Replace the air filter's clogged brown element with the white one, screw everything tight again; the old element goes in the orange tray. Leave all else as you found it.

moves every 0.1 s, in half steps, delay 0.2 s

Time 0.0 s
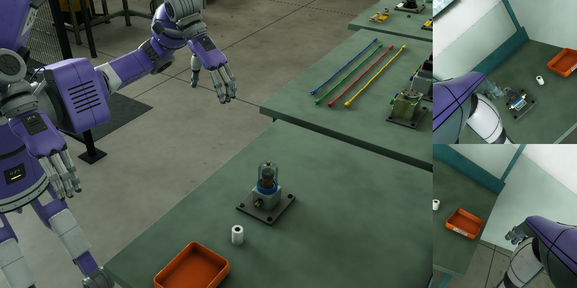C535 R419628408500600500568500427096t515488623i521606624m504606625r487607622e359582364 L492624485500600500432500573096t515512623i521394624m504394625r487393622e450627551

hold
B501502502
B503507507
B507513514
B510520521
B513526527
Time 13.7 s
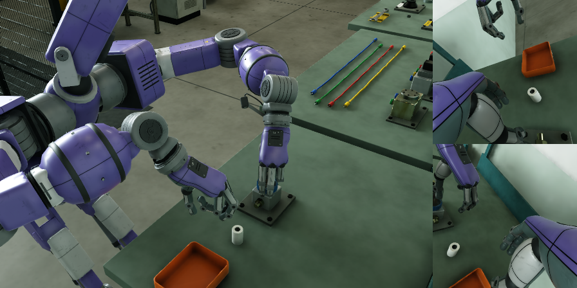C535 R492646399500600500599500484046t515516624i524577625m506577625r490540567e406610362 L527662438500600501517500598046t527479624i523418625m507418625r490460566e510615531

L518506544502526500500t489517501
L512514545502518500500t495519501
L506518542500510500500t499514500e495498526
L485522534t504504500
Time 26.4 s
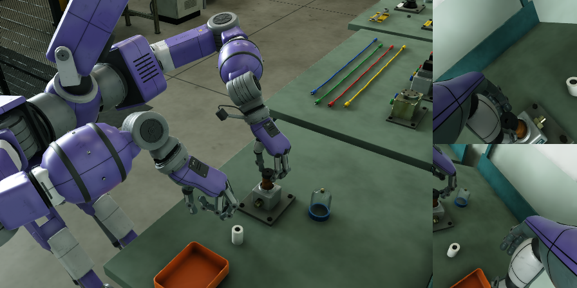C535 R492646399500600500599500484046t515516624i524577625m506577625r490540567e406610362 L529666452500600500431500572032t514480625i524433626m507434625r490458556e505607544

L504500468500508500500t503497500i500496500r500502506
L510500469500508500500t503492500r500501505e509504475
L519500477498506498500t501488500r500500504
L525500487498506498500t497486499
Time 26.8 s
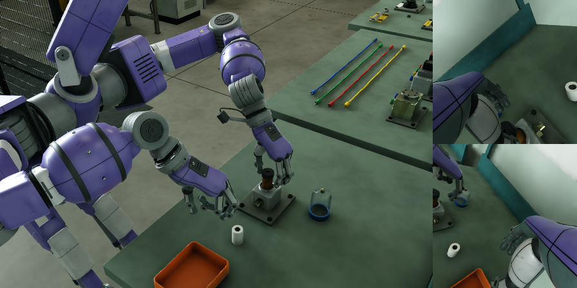C535 R492646399500600500599500484046t515516624i524577625m506577625r490540567e406610362 L530666447499600500433499575050t515491624i524426626m507426625r490460562e506607540

L529500499500508500500t494487499
L528500512500508500500t492491499
L522502523500508500500t489497500
L509502526500508500500t491502500
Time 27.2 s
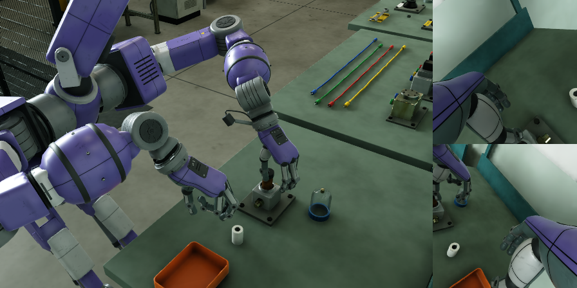C535 R492646399500600500599500484046t515516624i524577625m506577625r490540567e406611362 L533666443500600500437500578037t523477624i524425626m507425625r490460566e507607537

L497502528500508500500t493507501
L485502524502508500500t497510501
L477502516502508500500t500512501
L470502506500506500500t503512501
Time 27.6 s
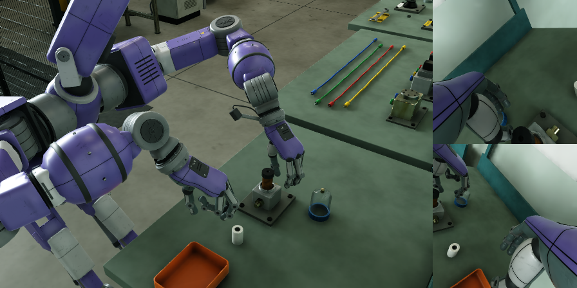C535 R492646399500600500599500484046t515516624i524577625m506577625r490540567e406611362 L536666448500600499441501581030t511470623i524425626m507425625r490460566e506608541

L468502496500506500500t506510502
L472502484500508500500t510506502
L483502474500508502500t511500501
L494502470500506502500t511495501
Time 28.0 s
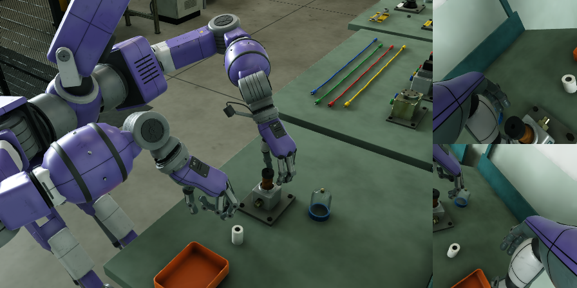C535 R492646399500600500599500484046t515516624i524577625m506577625r490540567e406611362 L532666450501600500445500584045t506486623i524425626m507425625r490460566e505608544

L505500473500506500500t508490500
L517500477500508500500t503487500
L525500489500508500500t499486499
L529502499500506500500t496489499
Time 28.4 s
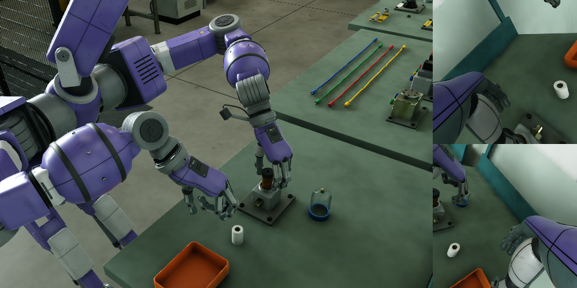C535 R492646399500600500599500484046t515516624i524577625m506577625r490540567e406611362 L529666445500600500450500586051t520492625i524425626m507425625r490460566e506608540

L526502513500506498500t495492499
L518502522500508498500t492498500e499518518
L507502528500508500500t490503500e495516527
L498504530500508500500t489508501
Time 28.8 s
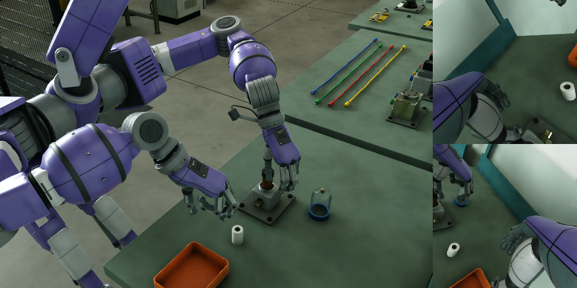C535 R492646399500600500599500484046t515516624i524577625m506577625r490540567e406611362 L534666443500600500454500589033t524474623i524425626m507425625r490460566e507608538

L485504526500508500500t491513502
L476504520502508502500t495517503
L468504508502508502500t501517503
L468504496502508500500t505514502
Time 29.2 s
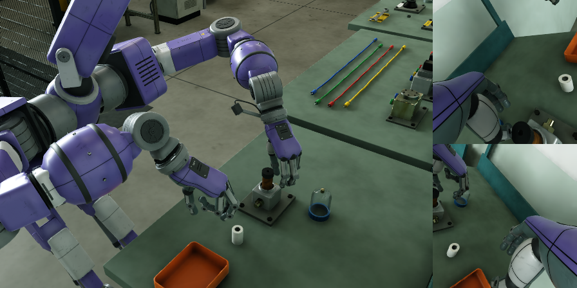C535 R492646399500600500599500484046t515516624i524577625m506577625r490540567e406611362 L535665448501600499459501591029t510469622i524425626m507425625r490460566e506610543

L472502484500506500500t509507501
L480502476500506502500t511500501
L493500472500508502500t511494501
L505500473500508500500t508489500
